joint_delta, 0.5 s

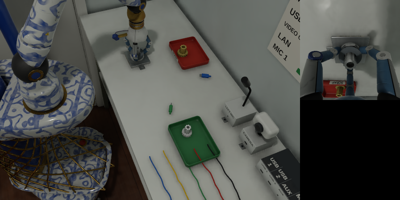R joints -36 27 7 112 -4 41 -40, 381 280 35, 0 0 -100, 8 100 0, 51, tips 0 -33 146, 30 17 146, -28 16 146. Torso joints 463. Base. Camera 471 -611 888, -2 60 -80, 100 6 2

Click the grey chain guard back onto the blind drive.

R504475504491504533497507t500494500i505503500m495503500
